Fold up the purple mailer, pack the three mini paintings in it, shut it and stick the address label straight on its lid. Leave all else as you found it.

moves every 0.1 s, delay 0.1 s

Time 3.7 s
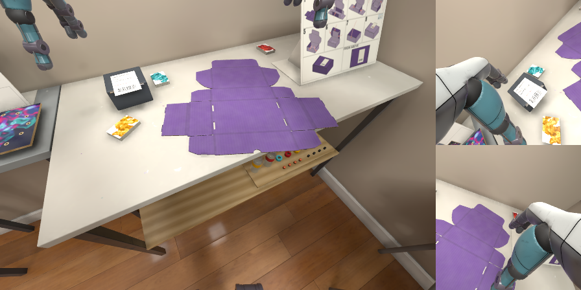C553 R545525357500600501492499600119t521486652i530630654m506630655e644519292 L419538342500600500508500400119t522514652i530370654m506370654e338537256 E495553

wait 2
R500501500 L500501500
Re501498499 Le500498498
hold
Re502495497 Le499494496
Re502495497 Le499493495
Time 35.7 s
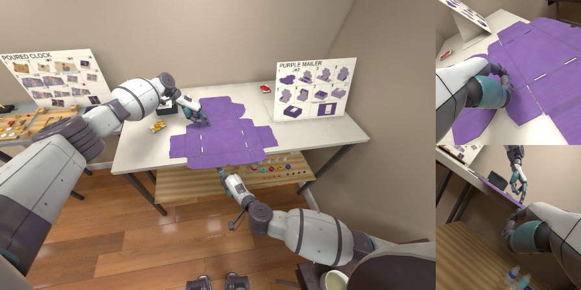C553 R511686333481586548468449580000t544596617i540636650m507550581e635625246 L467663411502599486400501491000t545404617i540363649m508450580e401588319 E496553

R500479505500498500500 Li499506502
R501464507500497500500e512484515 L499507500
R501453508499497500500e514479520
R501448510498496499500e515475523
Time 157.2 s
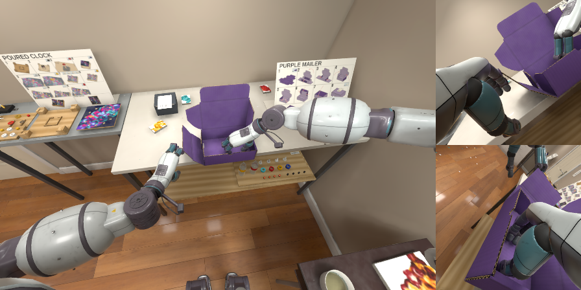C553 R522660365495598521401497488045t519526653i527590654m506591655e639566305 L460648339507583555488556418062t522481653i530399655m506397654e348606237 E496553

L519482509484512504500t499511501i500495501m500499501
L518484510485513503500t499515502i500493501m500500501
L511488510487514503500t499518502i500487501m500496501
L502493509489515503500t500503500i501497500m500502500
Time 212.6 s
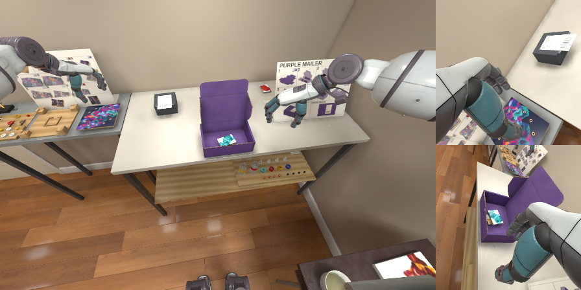C553 R565618370500600499407500536073t522511654i530605655m506605654e660545278 L358614412489599504463500407082t522493653i530391655m506390654e341553274 E496553

hold
L500501501
L501501501
hold
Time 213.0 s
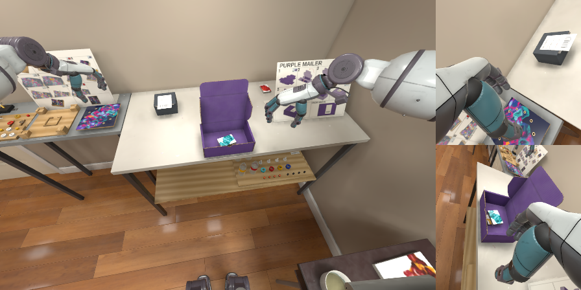C553 R565618370500600499407500536073t522511654i530605655m506605654e660545278 L358615412489599504463500407082t522493653i530391655m506390654e341553274 E496553

hold
L500500500
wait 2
Le499489501
Le499482501
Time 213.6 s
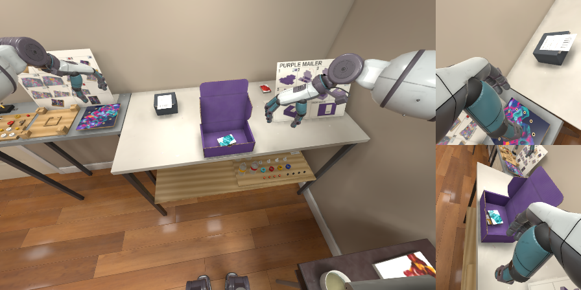C553 R565618370500600499407500536073t522511654i530605655m506605654e660545278 L358615412489599504463500407082t522493653i530391655m506390654e342553274 E496553

Le499481501
Le500483502
Le500484502
Le501483502
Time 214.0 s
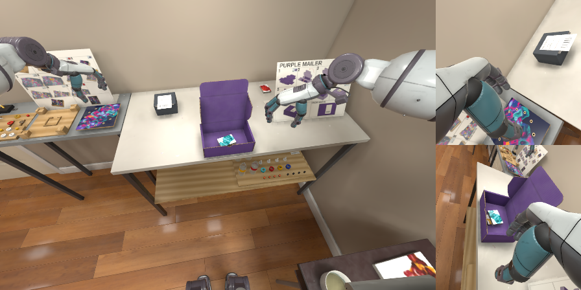C553 R565618370500600499407500536073t522511654i530605655m506605654e660545278 L358615412489599504463500407082t522493653i530391655m506390654e341545275 E496553

Le502483503
Le502482503
L501500500e502483504
Le502484504
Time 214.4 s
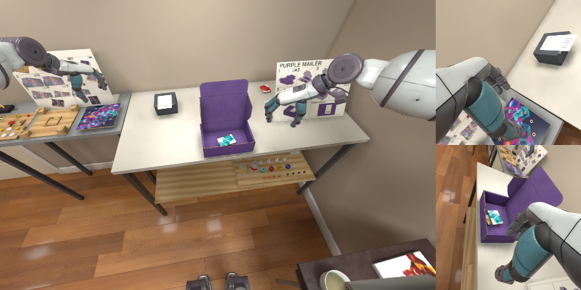C553 R565618371500600500407500536073t522511654i530605655m506605654e660545278 L358615412489599504464500407082t522493653i530391655m506390654e342538276 E496553

Le502487502
hold
hold
hold
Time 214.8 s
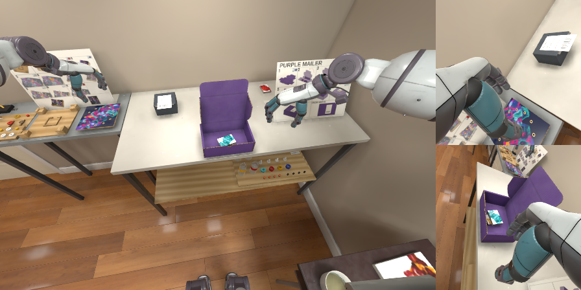C553 R565617370500600500407500536073t522511654i530605655m506605654e660545278 L358614412489599504463500407082t522493653i530391655m506390654e342533277 E496553

hold
hold
B500500499
B501501493
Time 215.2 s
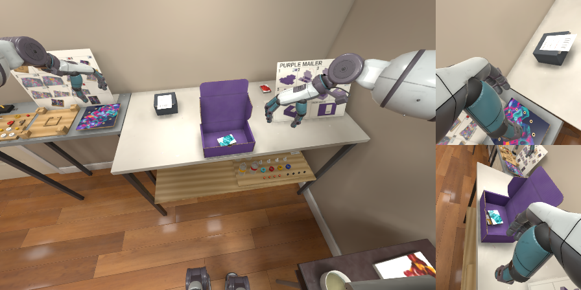C553 R565617370500600499407500536073t522511654i530605655m506605654e660545278 L358615412489599504463500407082t522493653i530391655m506390654e343533277 E496553

B503502484
B506503474
B508504464
B509505455
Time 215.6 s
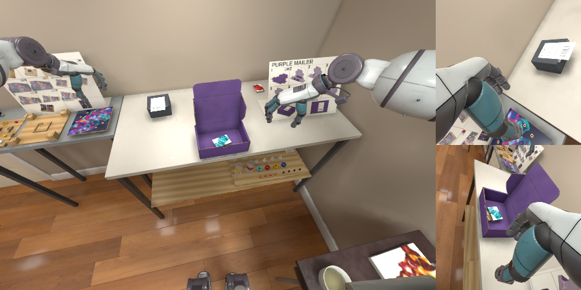C553 R565617370500600500407500536073t522511654i530605655m506605654e659545280 L358614412489599504463500407082t522493653i530391655m506390654e342533275 E496553

B511506446
B512507439
B514508433
B515508428
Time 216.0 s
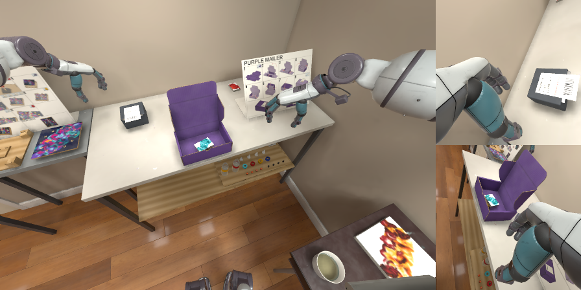C553 R565617370500600500407500536073t522511654i530605655m506605654e660545278 L358614412489599504463500407082t522493653i530391655m506390654e343533277 E496553

B516508423
B516508420
B517509418
B517509418
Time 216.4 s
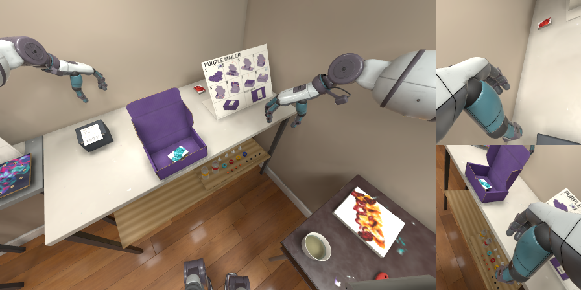C553 R565618370500600500407500536073t522511654i530605655m506605654e659545282 L358615412489599504463500407082t522493653i530391655m506390654e342533271 E496553

B517509419
B516508421
B515508425
B514507430
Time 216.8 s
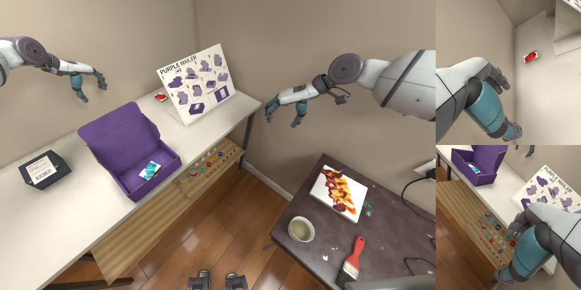C553 R565617370500600500407500536073t522511654i530605655m506605654e659545282 L358615412489599504463500407082t522493653i530391655m506390654e342533272 E496553

B513507436
B512506442
B510506450
B508505459
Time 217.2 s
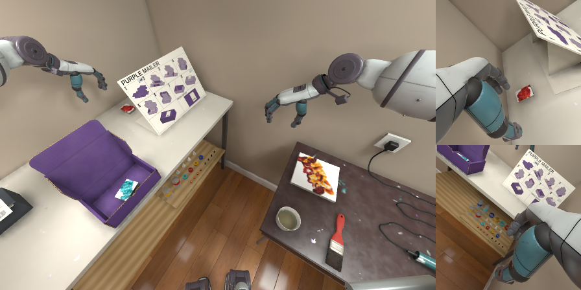C553 R565618370500600500407500536073t522511654i530605655m506605654e659545280 L358615412489599504463499407082t522493653i530391655m506390654e342533274 E496553

B506504468
B505503478
B503501489
hold
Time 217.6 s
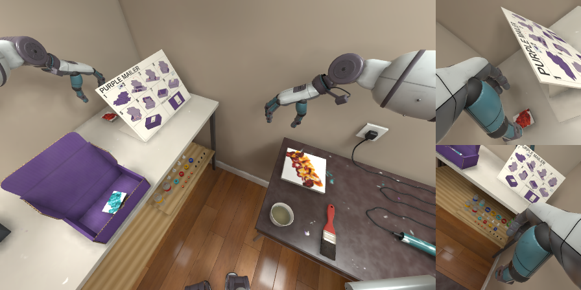C553 R565618370500600500407500536073t522511654i530605655m506605654e660545278 L358615412489599504464499407082t522493653i530391655m506390654e342533276 E496553

hold
hold
hold
hold
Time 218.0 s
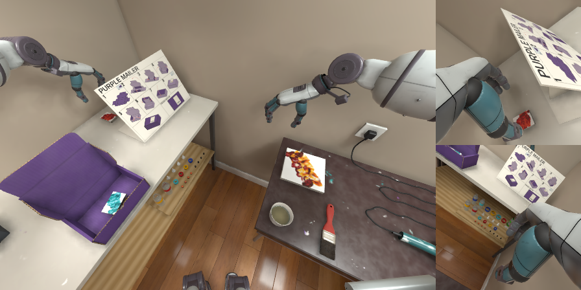C553 R565617370500600500407500536073t522511654i530605655m506605654e660545278 L358614412489599504464500407082t522493653i530391655m506390654e343533277 E496553

hold
L492517507500501500500
L483534513
L479546515500502500500
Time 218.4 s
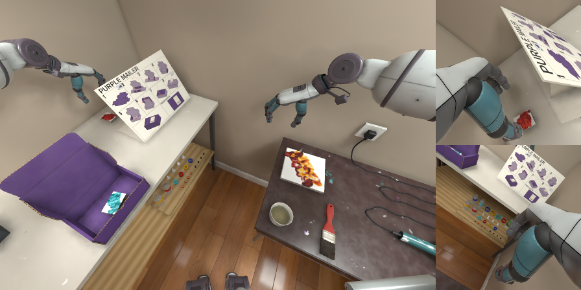C553 R565617370500600500407500536073t522511654i530605655m506605654e660545278 L357616413489599505463500407082t522493653i530391654m506390654e343534279 E496553

L480544516e513526521
L483544514e515526521
L487544512e516529520
L490546510501501501500e517532519
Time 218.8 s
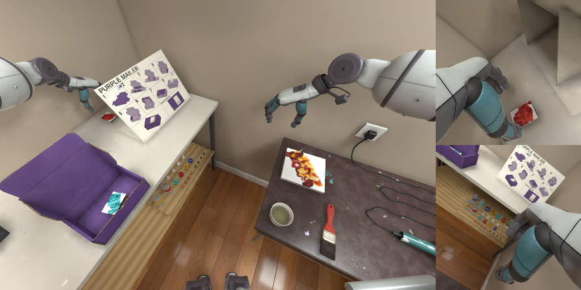C553 R565617370500600500407500536073t522511654i530605655m506605654e660545278 L348638420490599504461500408082t522493653i530391654m506390654e349546287 E496553

L493547508
L496539506
L497530504
L498523501
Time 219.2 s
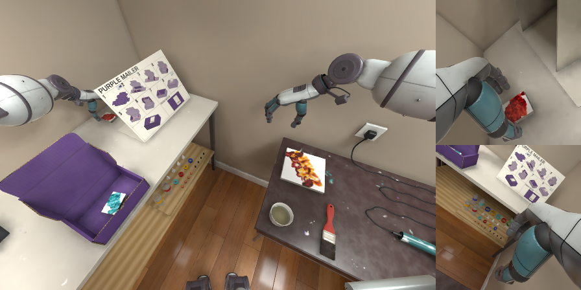C553 R565618370500600499407500536073t522511654i530605655m506605654e660545278 L345655423489599505460500408082t522493653i530391654m506390654e356560294 E496553

L500520499
L501512500
hold
L500504500
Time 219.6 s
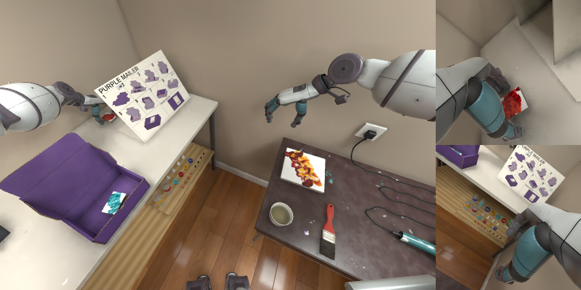C553 R565617370500600500407500536073t522511654i530605655m506605654e660545279 L345661424489599506460501408081t521493653i530392654m506390654e359565296 E496553

hold
Lt500498500i500502500m500502500
L500502500t500495500i500506500m500505500
L500500500t500491500i500509500m500508500
Lt500489500i500513500m500510500
L499500500t500489500i500513500m500511500
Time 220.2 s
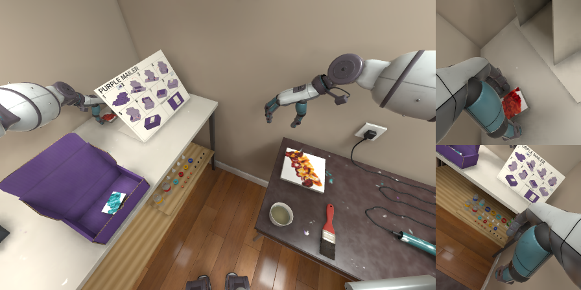C553 R565618370500600499407500536073t522511654i530605655m506605654e660545278 L345661424489599506460501408074t521489653i529395654m506395655e359565296 E496553

Lt500490500i500512500m500512500
Lt500491500i501512500m500512500
Lt500496500i501511500m500511500
Li500502499m500500499
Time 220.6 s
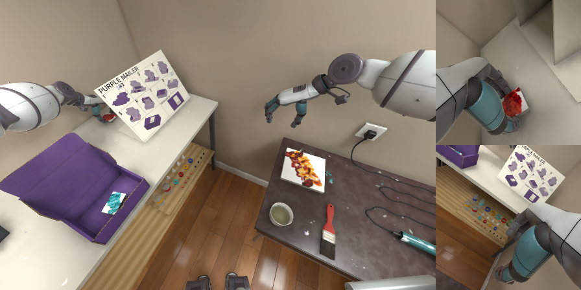C553 R565618370500600500407500536073t522511654i530605655m506605654e660545278 L345661424489599506460501408052t521479653i529407655m506407655e359565296 E496553

Lt501489498i500504498m500500498
Lt501482497i500506498m500500498
Lm500503499
Lt501483498i500511499m500507499
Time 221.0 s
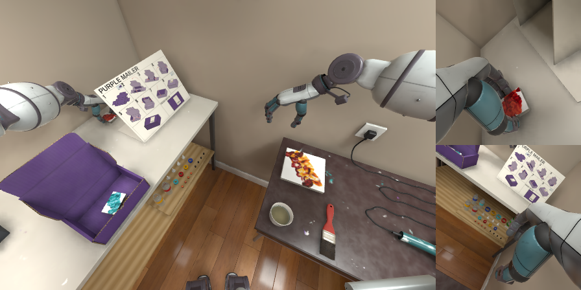C553 R565618370500600499407500536073t522511654i530605655m506605654e660545278 L345661424489599505460500408051t521479653i530408654m506407654e359565296 E496553

hold
L500498500
L500487500
L500473499e490478495
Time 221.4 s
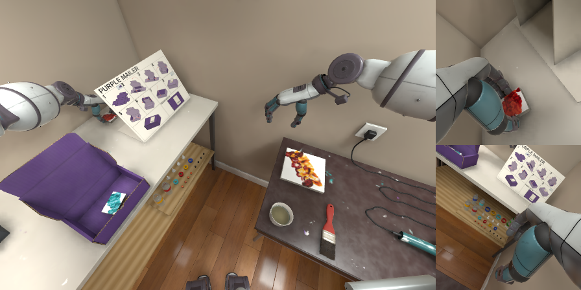C553 R565617370500600500407500536073t522511654i530605655m506605654e660545278 L345661423489599505460500408050t521478653i530408654m506408654e359565296 E496553

L500458494e483467488
L501452487
L501450482
L501451479
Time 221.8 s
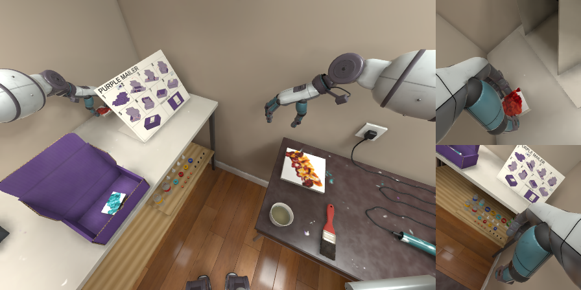C553 R565617370500600499407500536073t522511654i530605655m506605654e660545278 L345645421488599506460500408050t521478653i530408655m506408654e352553290 E496553

L500454476e479470470
L499456473e480472468
L499457470e481477465
L498460470e483483466
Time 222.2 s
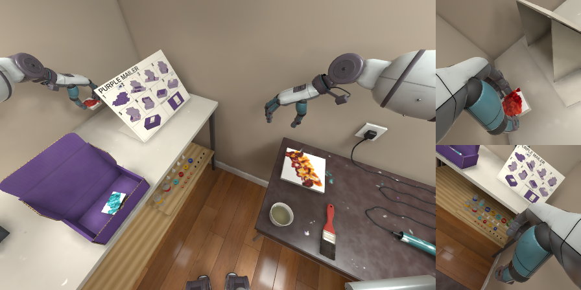C553 R565617370500600499407500536073t522511654i530605655m506605654e660545278 L345625411488599506460501408050t521478653i530408655m506408654e342540277 E496553

L498474481
hold
L500501501
L500501502
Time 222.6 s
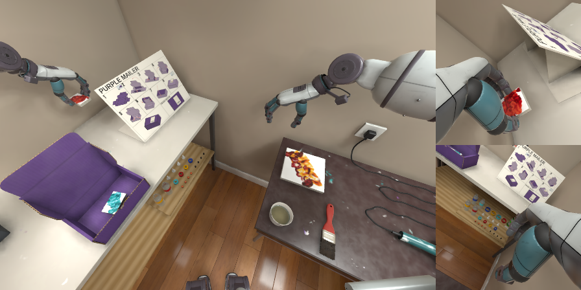C553 R565617370500600500407500536073t522511654i530605655m506605654e660545279 L345614403488599506460501408050t521478653i530408655m506408654e337535268 E496553

B500500501
B499499505
B497498514
B495497524
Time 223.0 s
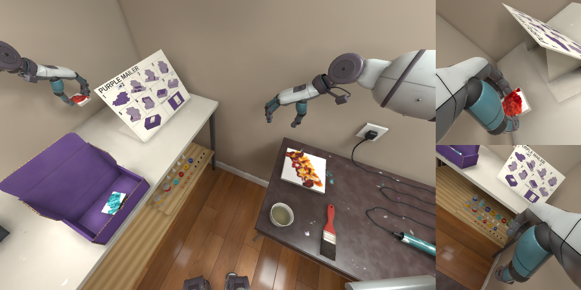C553 R565617370500600499407500536073t522511654i530605655m506605654e660545278 L345614403489599505460500408050t521478653i530408655m506408654e337535266 E496553

B494496535
B493495544
B491494552
B489493559
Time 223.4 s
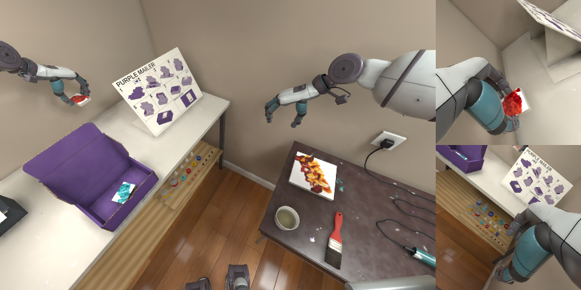C553 R565617370500600499407500536073t522511654i530605655m506605654e660545278 L345614403488599505460500408050t521478653i530408655m506408654e337535267 E496553

B488492566
B488491572
B487491577
Lt502483497i499511498 B486490580
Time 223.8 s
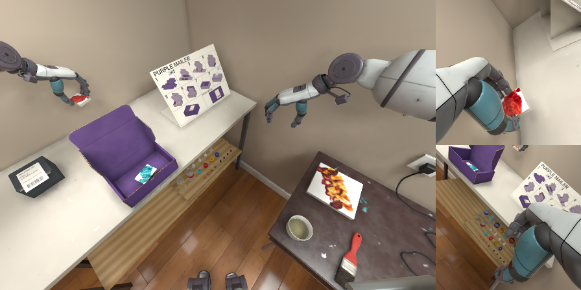C553 R565617370500600499407500536073t522511654i530605655m506605654e660545278 L345614403489599505460500408050t521478653i530408655m506408654e337535267 E496553

B486490581
B486490582
B486490581
B486490579
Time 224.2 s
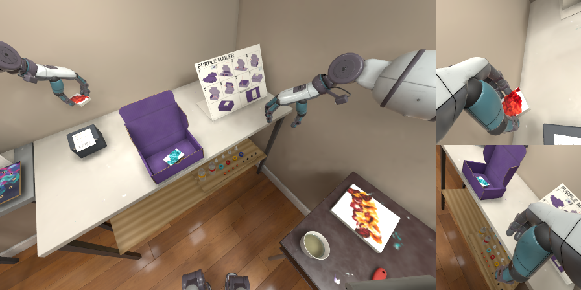C553 R565617370500600499407500536073t522511654i530605655m506605654e658545282 L345614403489599505460500408050t522478653i529408654m506408654e337535261 E496553

B487491575
B488492571
B489492565
B490493558
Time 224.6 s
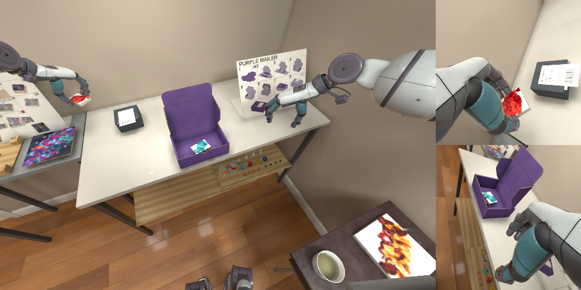C553 R565617370500600499407500536073t522511654i530605655m506605654e659545282 L345614403489599505460500408050t522478653i529408654m506408654e337535262 E496553

B491494550
B493495541
B494496532
B496498522
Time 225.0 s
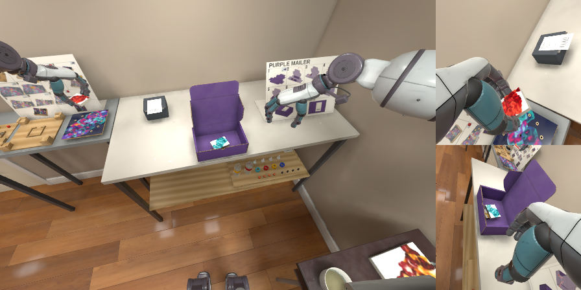C553 R565617370500600499407500536073t522511654i530605655m506605654e659545280 L345614403489599505460500408050t522478653i529408654m506408654e337535265 E496553

B498499511
hold
hold
hold
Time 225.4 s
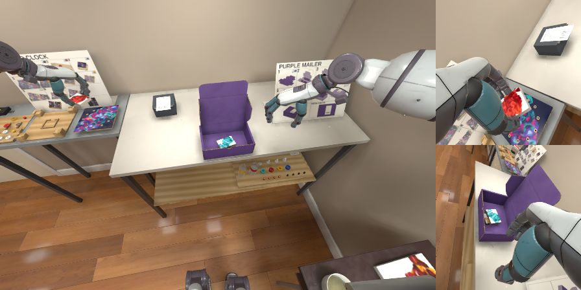C553 R565617370500600499407500536073t522511654i530605655m506605654e660545278 L345614403489599505460500408050t522478653i529408654m506408654e338535267 E496553

hold
hold
L520502490500503500500
L541504482500506500500
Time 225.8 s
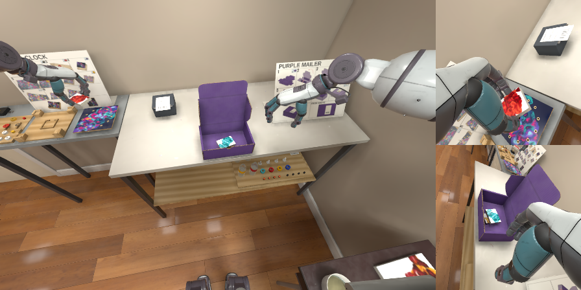C553 R565617370500600499407500536073t522511654i530605655m506605654e660545278 L345614403489599505460500408050t522478653i529408654m506408654e337535267 E496553

L550505478500507500500
L550504478500508500500e495498487
L550505477500508500500e497495492
L550505478500508499500
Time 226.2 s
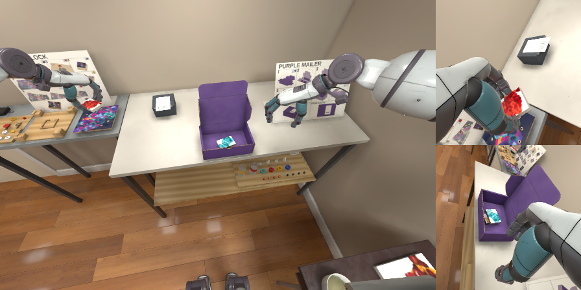C553 R565617370500600499407500536073t522511654i530605655m506605654e660545278 L364616394489599506452500412050t522478653i529408654m506408654e335535261 E496553

L549505478499507499500
L549507478499507499500
L549505479500508499500e500499500
L549504478500508499500t500483497m501505499e501498502
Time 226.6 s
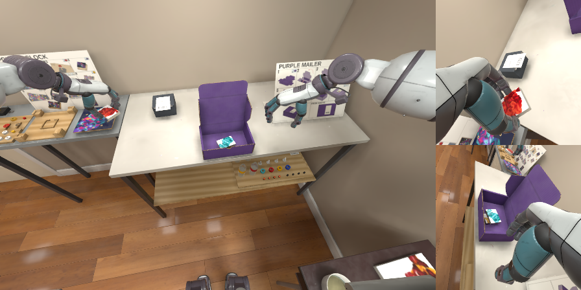C553 R565618370500600499407500536073t522511654i530605655m506605654e660545278 L385619384489599507442500418050t522478653i529408654m506408654e334535259 E496553

L550505478499508500500e501499503
L550506478499508500500e502500506
L549506478499507499500e503499508
L548505478500507499500e504499510
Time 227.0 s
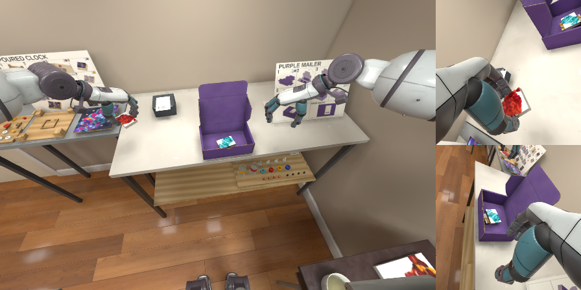C553 R565617370500600500407500536073t522511654i530605655m506605654e660545278 L406621375490599509433500426050t521478653i529408654m506408655e335534261 E496553

L549504478500508499500e505499512
L550505478500508499500e506500515
L549505478500507500500e508500518
L549507477499507500500e509501520
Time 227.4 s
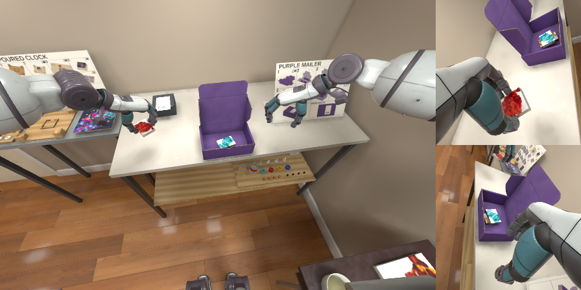C553 R565618370500600499407500536073t522511654i530605655m506605654e660545278 L424623367491599509426500432050t521478653i529408654m506408655e337534265 E496553

L549505479499508499500e510501522
L548505480500508499500e512501524
L547506482500508500500e513503526
L546503486500507500500e516502528
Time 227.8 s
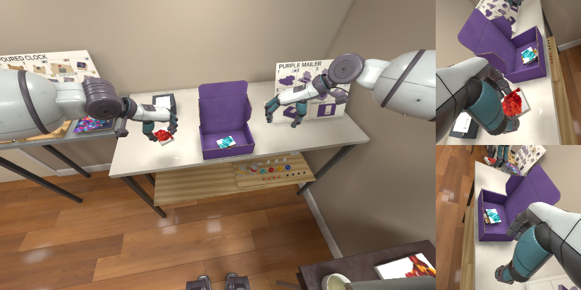C553 R565618370500600499407500536073t522511654i530605655m506605654e660545278 L448625356492599510419500442050t521478653i529408654m506408655e341534275 E496553

L548506491499507499500e521503534
L550507496500507499500e526504538
L551508503500507500500e531504542
L552508510500507500500e536504543
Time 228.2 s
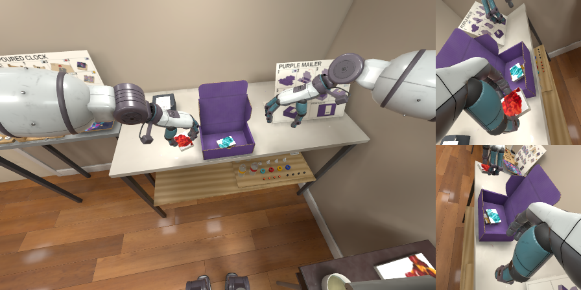C553 R565617370500600499407500536073t522511654i530605655m506605654e660545278 L468627352494599511413500451050t521478653i529408654m506408655e351535290 E496553

L550508517500506499500e539506542
L548508521500504499500e540506539
L545511525e541509537
L543510529501501499500e541510533
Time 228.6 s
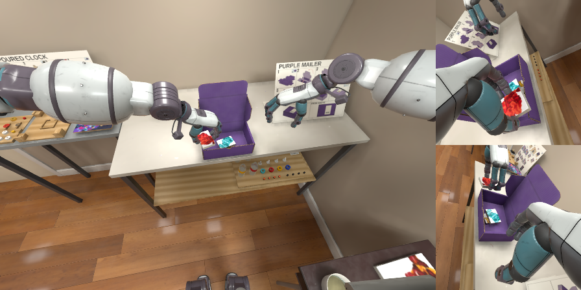C553 R565617370500600499407500536073t522511654i530605655m506605654e660545278 L487631357494599511409499458050t521478653i529408654m506408655e367537308 E496553

L539517528e538514528
L533523525
L521532519
L510538512
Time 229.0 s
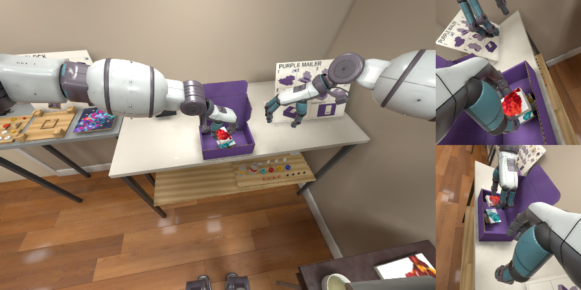C553 R565617370500600499407500536073t522511654i530605655m506605654e660545278 L505637368495599510409499459050t521478653i529408654m506408655e384542320 E496553

L502534505
L499524502t501487498i500508499m500504499e504515500
L498513501t500496500i500503500m500502500
Lt500501500i500499500m500499500
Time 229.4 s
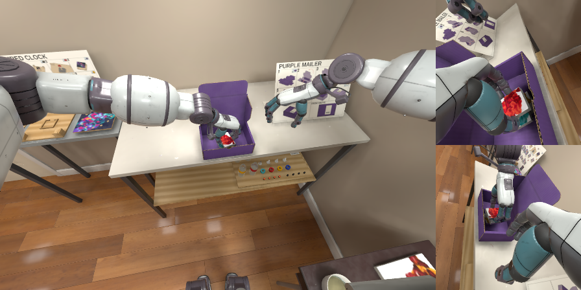C553 R565617370500600499407500536073t522511654i530605655m506605654e660545278 L510652372495599511409500459050t521478653i529408655m506408655e390552323 E496553

hold
Li500499500m500499500
L500500500t500501500i500499500m500499500
Lt500502500i500497500m500497500
Lt500506500i500492500m500493500
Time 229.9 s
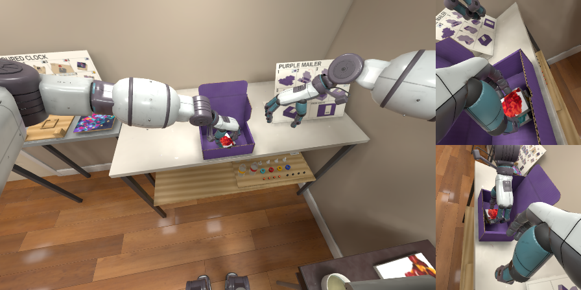C553 R565618370500600499407500536073t522511654i530605655m506605654e660545278 L510653373495599511409500459054t521480653i530407655m506406655e389553323 E496553

Lt500506500i500490500m500493500
Lt500504500i500494500
hold
Li500501500
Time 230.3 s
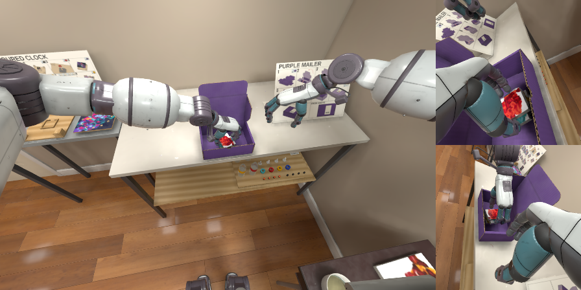C553 R565618370500600499407500536073t522511654i530605655m506605654e660545278 L510653373495599511409500459066t521486653i530398655m506400655e389553323 E496553

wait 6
L500497500
L500482499498496499500
L500465498497492497500
L498456495497490496500t500499500e485483493
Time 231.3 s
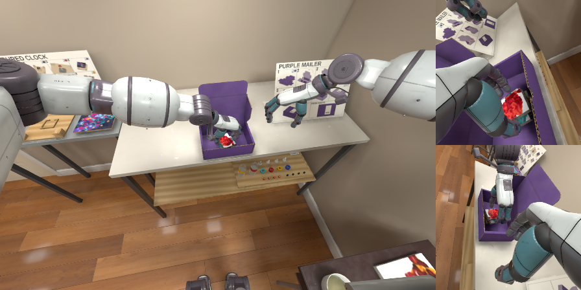C553 R565618370500600499407500536073t522511654i530605655m506605654e660545278 L510652372495599511409500458068t521486653i530398655m506399655e389552322 E496553

L497457491496490496500e484482492
L495455486496490496500e482482490
L494456484496491496500e481483488
L495473488497494497500e488489492
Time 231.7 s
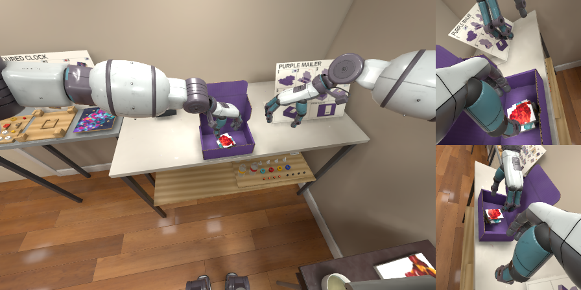C553 R565617370500600500407500536073t522511654i530605655m506605654e660545278 L509631368501600505417503444067t521486653i530398655m506399655e382544319 E496553

L498491495e496496497
hold
hold
hold
